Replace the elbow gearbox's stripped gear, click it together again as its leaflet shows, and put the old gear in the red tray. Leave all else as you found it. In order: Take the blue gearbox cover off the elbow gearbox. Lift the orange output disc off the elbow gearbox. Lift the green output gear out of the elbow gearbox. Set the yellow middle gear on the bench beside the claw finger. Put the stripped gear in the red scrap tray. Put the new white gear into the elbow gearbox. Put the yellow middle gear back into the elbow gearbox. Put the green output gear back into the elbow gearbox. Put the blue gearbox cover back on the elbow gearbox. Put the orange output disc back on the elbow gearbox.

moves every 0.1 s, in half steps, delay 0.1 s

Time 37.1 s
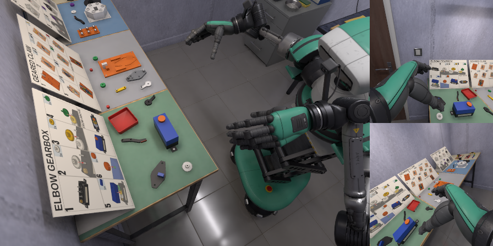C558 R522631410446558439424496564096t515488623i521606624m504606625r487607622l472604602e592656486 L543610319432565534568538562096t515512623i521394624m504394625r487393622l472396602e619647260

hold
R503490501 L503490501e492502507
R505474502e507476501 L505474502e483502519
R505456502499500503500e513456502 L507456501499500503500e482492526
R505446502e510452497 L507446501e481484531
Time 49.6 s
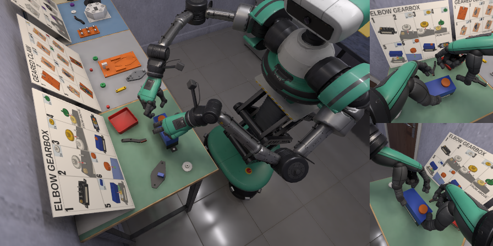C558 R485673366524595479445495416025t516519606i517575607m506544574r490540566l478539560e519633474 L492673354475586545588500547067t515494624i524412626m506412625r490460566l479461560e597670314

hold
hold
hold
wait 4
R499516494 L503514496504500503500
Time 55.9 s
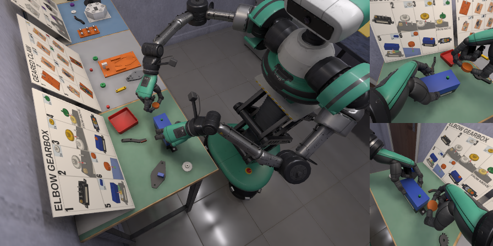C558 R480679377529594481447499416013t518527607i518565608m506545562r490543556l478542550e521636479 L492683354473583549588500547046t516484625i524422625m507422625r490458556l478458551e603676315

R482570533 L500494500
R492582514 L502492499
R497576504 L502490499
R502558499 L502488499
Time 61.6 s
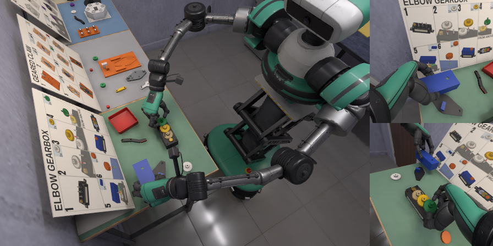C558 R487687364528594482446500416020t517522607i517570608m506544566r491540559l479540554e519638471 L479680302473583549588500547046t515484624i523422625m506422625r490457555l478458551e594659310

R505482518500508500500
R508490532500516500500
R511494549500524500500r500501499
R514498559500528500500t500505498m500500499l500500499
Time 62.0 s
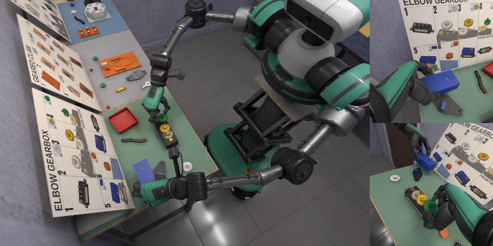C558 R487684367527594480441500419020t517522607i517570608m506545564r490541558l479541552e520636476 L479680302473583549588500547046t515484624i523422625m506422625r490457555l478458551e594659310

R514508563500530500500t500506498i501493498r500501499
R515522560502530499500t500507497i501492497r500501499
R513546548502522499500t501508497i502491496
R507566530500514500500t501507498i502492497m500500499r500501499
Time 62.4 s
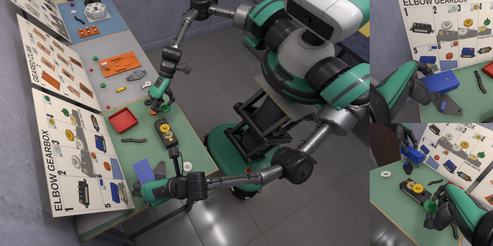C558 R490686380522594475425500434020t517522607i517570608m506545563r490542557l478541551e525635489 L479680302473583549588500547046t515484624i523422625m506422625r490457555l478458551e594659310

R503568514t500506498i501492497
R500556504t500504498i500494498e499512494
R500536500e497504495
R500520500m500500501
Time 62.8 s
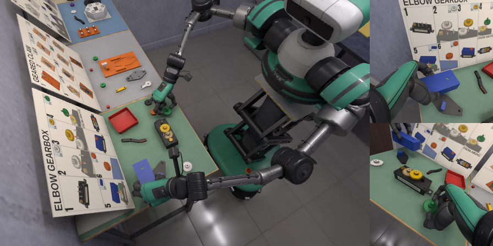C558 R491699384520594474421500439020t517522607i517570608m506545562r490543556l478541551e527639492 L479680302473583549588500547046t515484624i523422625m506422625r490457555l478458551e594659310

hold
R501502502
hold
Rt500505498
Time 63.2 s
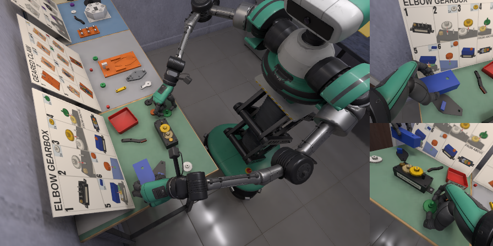C558 R491701384520594473421499439020t517522607i517570608m506545563r490543556l478541551e527639491 L479680302473583549588500547046t515484624i523422625m506422625r490457555l478458551e594659310

Rt500504498i501495498
Rt500501500i500498500
R500500500t500499500i500501500
R500498500t500498500
R500496500t500497500i500503500
R502488499t500497500i500504500r500500501
R502476499t499495500i499507500m500499505r500498503l501498503
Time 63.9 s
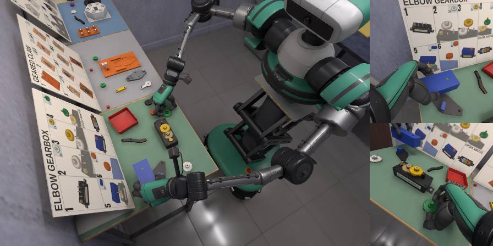C558 R491701384520594474421500439023t517520607i517571608m506545563r490543556l478541551e527639491 L479680302473583549588500547046t515484624i523422625m506422625r490457555l478458551e594659310

R502452495500498500500t499497500m500498507r500498506l500498505
R500434484500494500500m500499507r500500504 Lt504454483
R497432456499484498500m500500506r500500502
R497448431498474496500r500500502l501500502 Lt503457485i499523495m499522493
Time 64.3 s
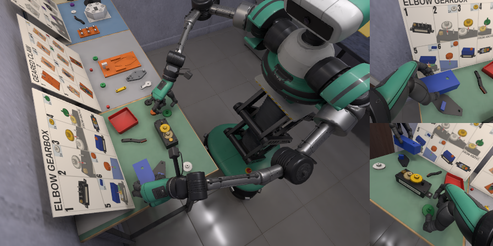C558 R491692383520594474422499437029t516516607i516578608m506543570r490541561l478539555e527637491 L479680302473583549588500547046t515484624i523422625m506422625r490457555l478458551e594659310

R496470413498468496500 Lt502464489i499519496m500518495
R496492409496466497500r500500502e467502415 Lt502466491i499517497m500517496
R496510422496470497500r500500502l500500502e476510422 Lt503466491
R496520443496478497500r500500502 Lm499517495
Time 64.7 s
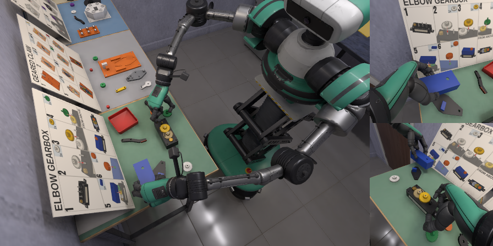C558 R490685366529593478438500422030t516516607i516578608m506543574r490541563l479539557e520636476 L479680302473583549588500547047t514484624i524422625m507422626r490457555l478458551e594659310

R500526470l500500502
R500524491498498501500r500499501 Lt505461488i498519496m499520494
R501514502r500499501 Lt506457485i497522495m499522493
R501504502500500500500 Lt506453482i497524494m498524492
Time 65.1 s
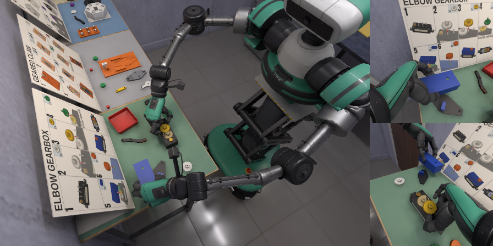C558 R490690358532593480446500416030t516516607i516578608m506543574r490541565l479539560e518640467 L479680302473583549588500547047t514484624i524423625m507422625r490457555l478458551e594659310

hold
Lt506454482
Rt500502499i500498499
Rt500504499i500496499
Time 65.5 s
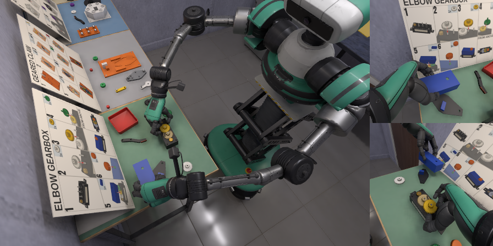C558 R490691358532593480446500416030t516516607i516578608m506543574r490540566l479539560e518640467 L479680302473583549588500547046t514484624i523422625m506422625r490457555l478458551e594659310

Rt501506500i501495500
Ri501495500 Lt505457485i499523495m500522493
Ri501495500 Lt504464489i499519496m500518494
Ri500495500 Lt503466491i499518497m500517495
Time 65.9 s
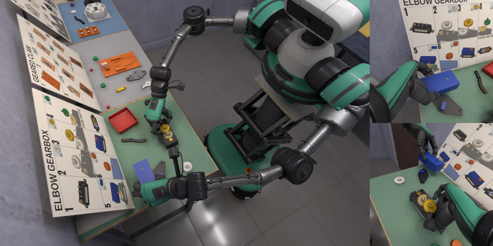C558 R490691358532593480446500416022t517521607i517573607m506543574r490540566l479539560e518640467 L479680302473583549588500547046t515484624i523422625m506422626r490457555l478458551e594659310

Rt500501499i500495500
Rt499499499i500499500
Rt500503498i501496498m500500498r500500498l500500498
Rt500507498i501493497m500500497r500500497l501500497 Lt504461488i498520496m500519494
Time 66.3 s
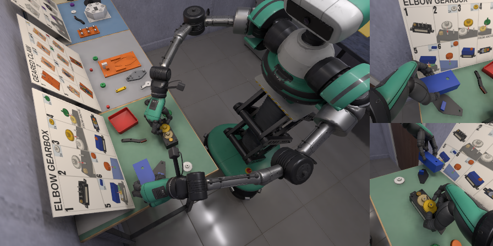C558 R490691358532593480446500416020t517521607i517570608m506543574r490540566l479539560e518640467 L479680302473583549588500547047t515484624i524423626m506422625r490457555l478458551e594659310

Rt500508498i501492496m500500497 Lt504457485i498522495m499521493
Rt500510497i502489496m500500497r500500497l501501497 Lt505453482i498524494m499523492
Rm500500497r500500497
Rm500500497r500500497l500500498
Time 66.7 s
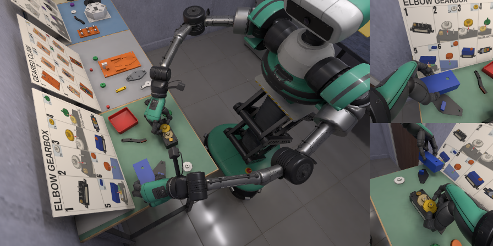C558 R490691358532593480446500416020t517522607i517570608m506544570r490540563l479539556e518640467 L479680302473583549588500547047t515484624i524423626m506423625r490457555l478458551e594659310

Rt500507498i501492498m500500497r500500497l500500498
Rt500504498i501494498m500500497l500500498
R500492500m500500497r500501498l500501498 Lt504460487i498521495m499520494
R500482500m500501498l500501498 Lt503466490i498518496m499517495
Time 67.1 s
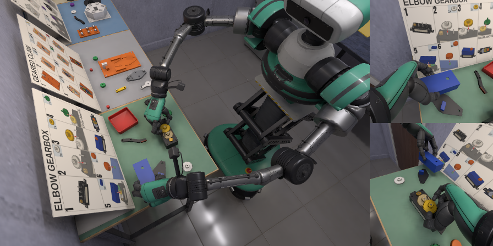C558 R490690358532593480446500416020t517522607i517570608m506544566r491540559l479540554e518640467 L479680302473583549588500547046t515484624i524422626m507422625r490457555l478458551e594659310

R500470500m500501498
R498468496r499501499l500501499 Lm500517495
R484476479500506500500
R465488457500512500500 Lt504462488i498520496m500519494
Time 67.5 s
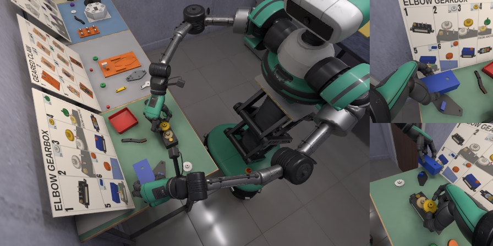C558 R490685358532593480446500416020t517522607i517570608m506545564r490541558l479541552e518638467 L479680302473583549588500547047t515484624i523422626m506422625r490457555l478458551e594659310

R448498438500516500500e493494424 Lt504457485i498522495m499521493
R439508426500518500500t500505498i501493497r500501499e497496411 Lt505454482i498524494m499523492
R446532434499518503500t500506498i501492497
R458560448499514503500t500507498i501491497r500501499
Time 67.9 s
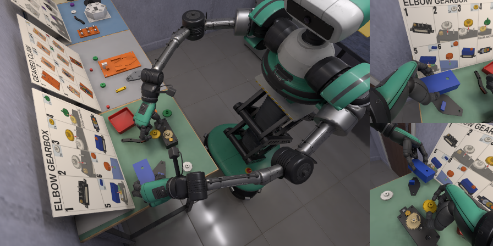C558 R480685345531592477438501422020t517522607i517570608m506545563r490542557l478542551e517637452 L479680302473583549588500547046t515484624i523422625m507422625r490457555l478458551e594659310

R475568471499508503500t500508497i501490496
R492564489t500509497i502489496
R499544498i502489495 Lt504461487i498521495m499520494
R500524500t500508497i502490496m500501499l500500499 Lt503466490i498518496m499517495
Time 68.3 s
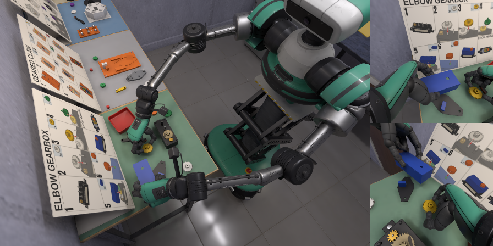C558 R474698338529592475433501426020t517522607i517570608m506545563r490543556l478542551e519644441 L479680302473583549588500547046t515484624i524422625m507422625r490457555l478458551e594659310

R500510500t500505498i501493497r500501499
Rt500504499i501494498
Rm500500501l500500501
Rt500504498r500500501 Lt503462488i499520496m499519494
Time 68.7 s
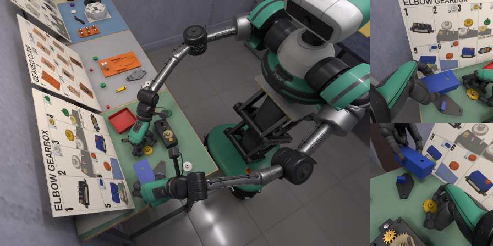C558 R474702338528593475433500426021t517522607i517570608m506546562r490543556l478542550e519645440 L479680302473583549588500547047t515484624i523422625m507422625r490457555l478458551e594659310

Rt500503498i501496498 Lt504456484i498523494m499522492
Rt500501499i500499499m500500499r500499500l500500499 Lt505454483i498525494m499523492
R500496500t500499500i500501500r500500499
R500494500t500498500i500501500
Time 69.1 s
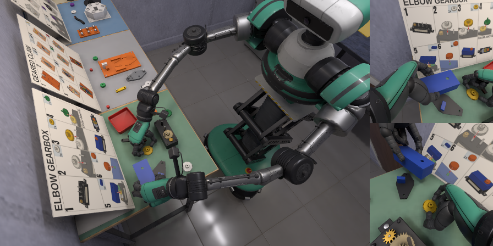C558 R474702338528593475433500426021t517522607i517570608m506545563r490543556l478542551e519645440 L479680302473583549588500547046t515484624i523422625m506423625r490457555l478458551e594659310

R501494502t500497500i500502500
R501488502i499504500m500499505r500498503l501499504
R503478501m500499506r500498506l501499503
R505458502m500500506r500499505l501498505
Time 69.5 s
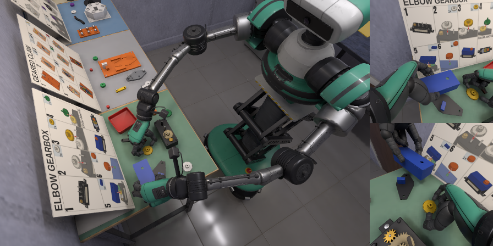C558 R474700338528593474433500426024t517519607i517572608m506545563r490542556l478541551e519645441 L479680302473583549588500547046t515484624i523423625m506423625r490457555l478458551e594659310

R511442508500498500500m500500506r500500502l500499502e493466520
R528438521501492502500m500499505r500500502l501498503
R550448534503488501500m500499504l501499503
R566472546503484501500r500500502
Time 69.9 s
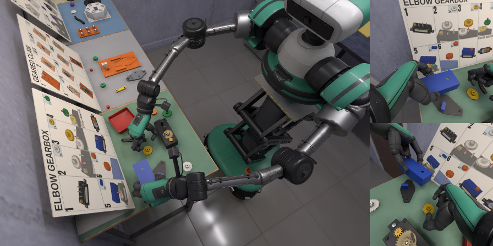C558 R477689340528593475435499424025t517519607i516574608m506544572r490541561l478539556e517639446 L479680302473583549588500547046t515484624i523423625m506423625r490457555l478458551e594659310

R571492550503482501500m500500501r500500502
R562514543503484501500r500500502l500500501
R547524531503486501500r500500502l500500501
R525528516
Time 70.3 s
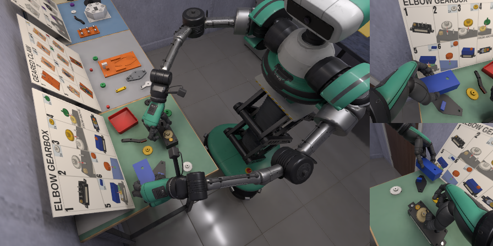C558 R490687350528594480443499418025t517519607i516574608m506544574r490541564l479538558e517638460 L479680302473583549588500547046t515484624i523423625m506423625r490457555l478458551e594659310

R507524505r500499501l500501501e501502506
R501516502r500499501
hold
hold
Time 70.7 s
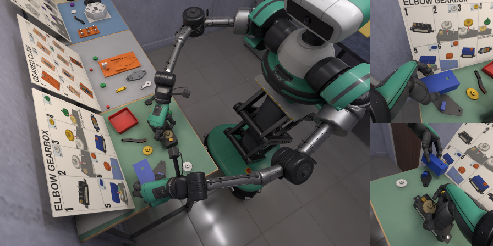C558 R493692352529594481446500416025t517519607i516574608m506544574r490540566l479539559e517639462 L479680302473583549588500547046t515484624i523423625m506423625r490457555l478458551e594659310

hold
Rt500502500i501497500
Rt500505500i501495500 Lt504454483i498524494
Ri501495500
Ri500495500
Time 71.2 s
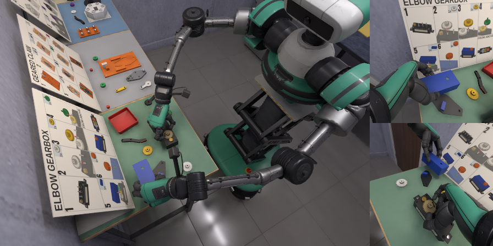C558 R493692352529594482446500416022t517521607i517572608m506544574r490540566l479539560e517639462 L479680302473583549588500547046t515484624i523423625m506423625r490457555l478458551e594659310

Rt500503500i500495500
Ri500495500
Rt500503500i500495500
Rt501503500i501495500
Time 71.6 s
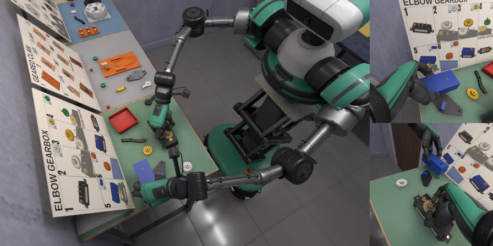C558 R493692352529594482446500416014t517525607i517565608m506544574r490540566l479539560e517639462 L479680302473583549588500547046t515484624i523422625m506423625r490457555l478458551e594659310

Rt501503500i501495500
Rt500504500i501494500
Ri501495500
Rt500504499i501494499
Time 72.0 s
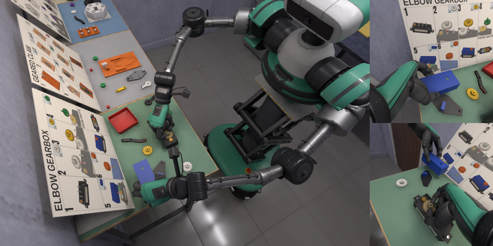C558 R493692352529594482446500416007t518529607i518559608m506544574r490540566l479539560e517639462 L479680302473583549588500547046t515484624i523422625m506423625r490457555l478458551e594659310

Rt500504499i500500499
Rt500504499
Rt500501499i500496498
Rt501503498i501491497m500500498r500500498l500500498
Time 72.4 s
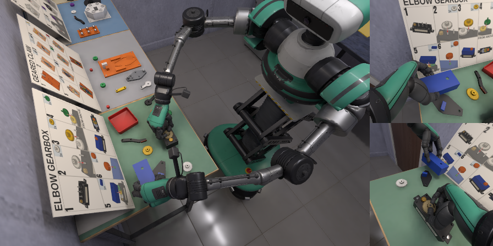C558 R493692352529594482446500416003t517533607i519559608m506544574r490540566l479539560e517639462 L479680302473583549588500547046t515484624i523422625m506423625r490457555l478458551e594659310

Rt501507496i502489495m500500497r500500497l501500497
Ri502489494m500500497
Rt501509496i502489494m500500497r500500497l501501497
Rm500500497r500500497
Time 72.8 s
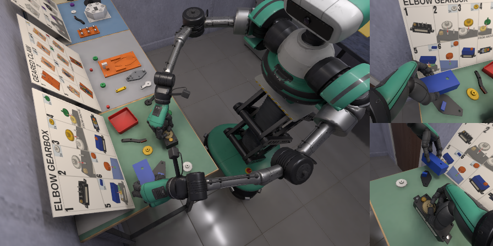C558 R493692352529594482446500416002t518534606i518557608m506544571r490540563l479539557e517639462 L479680302473583549588500547046t515484624i523422625m506423625r490457555l478458551e594659310

Rm500500497r500500497l500500498
Rm500500497r500500497l500500498
hold
R503498501m500500497r500501497l500501498
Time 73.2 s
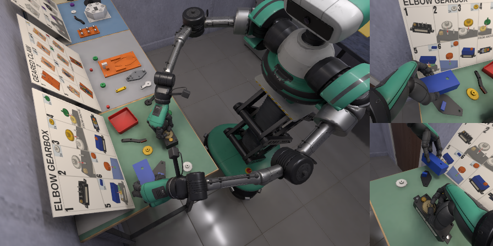C558 R493691352529594481446500416001t518534606i518557609m506544567r491540559l479540554e517639462 L479680302473583549588500547046t515484624i523422625m506423625r490457555l478458551e594659310

R503490501
R503480501
R503470501m500501498r499501499l500501499
R501464502
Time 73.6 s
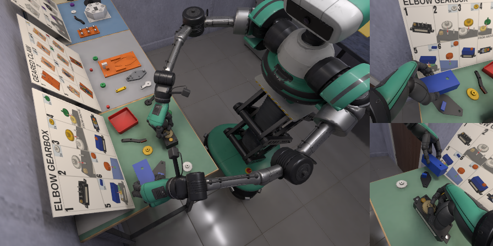C558 R493689352529594482446500416001t518534606i518557609m506544564r491541557l479541552e517638462 L479680302473583549588500547046t515484624i523422625m506423625r490457555l478458551e594659310

R489454506500506500500
R476448511500514500500r500502499l500500499
R457452517500524500500 Lt503454483m500523492
R440464524500530500500
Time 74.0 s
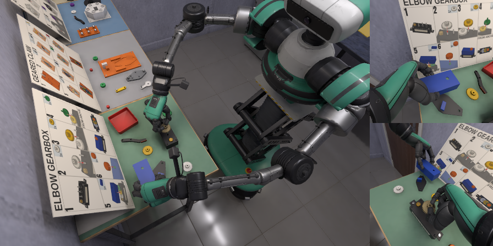C558 R490679353528594480440500420002t518534607i518557609m506545563r490542556l478542551e517635463 L479680302473583549588500547046t515484624i523422625m506423625r490457555l478458551e594659310

R432476526498534501500
R432486526498536501500e501484506 Lt504461488i499520496m499520494
R432492526500536500500 Lt503466491i499517497m499517495
R432494526501536502500
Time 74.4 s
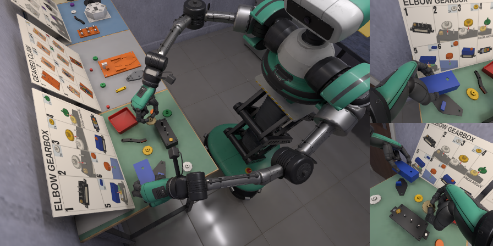C558 R475675358522594473422500438002t518534607i518557609m506545563r490543556l478542551e517631465 L479680302473583549588500547047t513484624i524423625m507422625r490457555l478458551e594659310

R435504527501536502500 Lt504466491
R434504525500536500500
R434512525500536500500 Lt505461488i498519496m499519494
R434522525501536502500 Lt505457485i498521495m499521493
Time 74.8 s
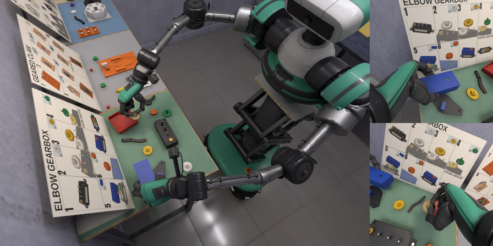C558 R460676364514594468408501461002t518534607i518557609m506545563r490543556l478542551e517630464 L479680302473583549588500547047t513485624i524423625m507422625r490457555l478458551e594659310

R437542526499536503500 Lt506453482i498524494m499523492
R444558522499532503500e497514479
R460568515501522502500
R481562506501510502500t500508496i503488493
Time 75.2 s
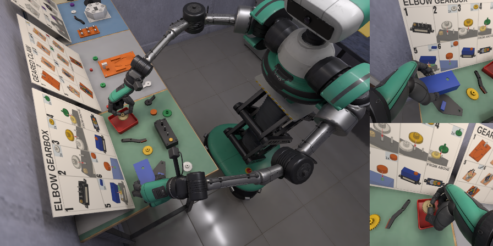C558 R446686368506594466401500484002t518534607i518557609m506545563r490543556l478542551e517633460 L479680302473583549588500547046t514484624i524423625m507422625r490457555l478458551e594659310

R495538503 Lt506456485i497522495m499522493
R501512502 Lt505464489i498518496m499518494
Lt505466491i498517497m499517495
R500500500500502500500
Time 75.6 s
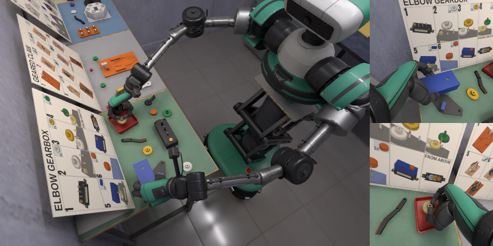C558 R445693369504594466401500486002t518533607i518556609m506545563r490543556l478542551e517636458 L479680302473583549588500547047t515484624i523423625m507423625r490457555l478458551e594659310

R500500500
hold
Lt504459487i498521495m500520494
R503508501 Lt505455484i498523494m499522493
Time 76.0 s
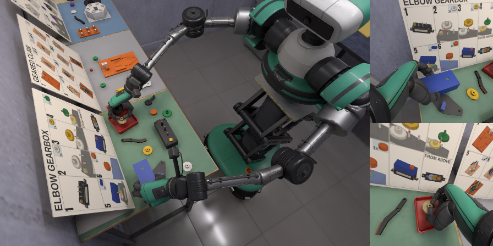C558 R445693369504594466401500487002t518533607i518556609m506545563r490543556l478542551e517636458 L479680302473583549588500547047t515484624i523423626m506423625r490457555l478458551e594659310

R503516501 Lt505453482i498524494m499523492
R503522501
R500522500
R500520500
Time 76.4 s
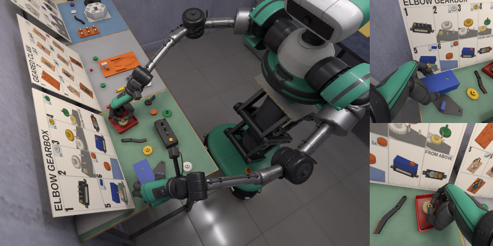C558 R445697369504594466401500487002t518533607i518556609m506545563r490543556l478542551e517638458 L479680302473583549588500547046t515484624i523423625m506423625r490457555l478458551e594659310

R502514499
R500506500 Lt504456485i499522495m500521493
Lt503464489i499518496m500517495
Lt503466490i499517496
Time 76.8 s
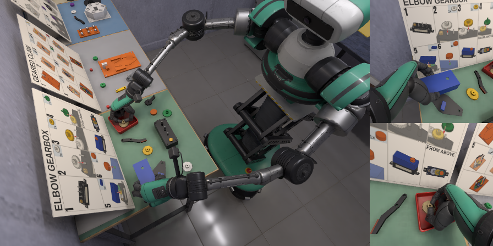C558 R445699369504594466401500487002t518533607i518556609m506545563r490543556l478542551e517639457 L479680302473583549588500547047t515484624i523423625m507423625r490457555l478458551e594659310

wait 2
Lt503461488i498519496m499519494
Lt504457485i498522495m499521493
R503498501 Lt505453482i498524494m499523492
hold
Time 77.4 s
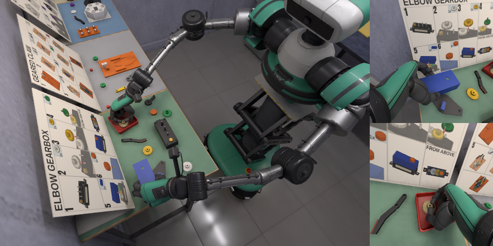C558 R445699369504594466401500487002t518533607i518556609m506545563r490543556l478542551e517639457 L479680302473583549588500547047t515484624i523423625m507423625r490457555l478458551e594659310

hold
hold
R500498500t499504498i501494497
R500496500t499500500i500499500
R500494500t500499500i500501500
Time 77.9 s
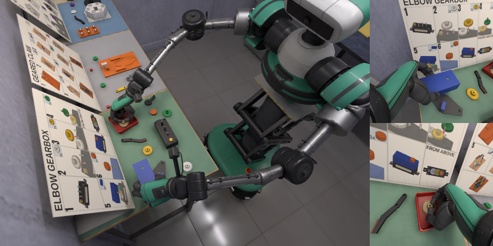C558 R445699369504594466401500487002t517533607i518556609m506545563r490543556l478542551e517639457 L479680302473583549588500547046t515484624i524423625m507423625r490457555l478458551e594659310

R501490502t501498500i500502500 Lt504456485i498522495m499521493
R501476502t501497500i500503500 Lt503464490i498518497m499518495
R504460498500498500500t500494500i499508499m500499504r500499502l500499501 Lt503466491i498517497m499517495
R518454488500492500500t499490500i498512499m500500506r500498506l501498505e498476505
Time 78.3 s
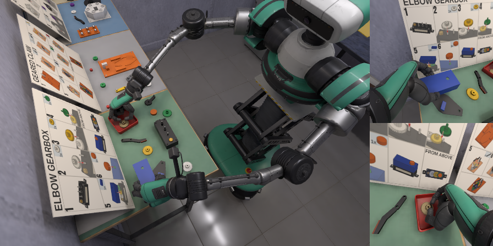C558 R445695369504594466401500487006t518531607i518559609m506545563r490543556l478542551e517638458 L479680302473583549588500547047t515484624i523422625m507423625r490457555l478458551e594659310

R535456476500488500500t498487501i498515499m500500506r500499504l500499504e498476505
R556464460500480500500t498488502i498513499m500500506r500497504l500499503e500484504 Lt503461488i499519496m499519494
R571476450499472498500t498494500i499508499m500499505r500498504l501498503e498492501 Lt504457485i499522495m499521493
R578486443499470498500e499496494 Lt505453482i498524494m499523492
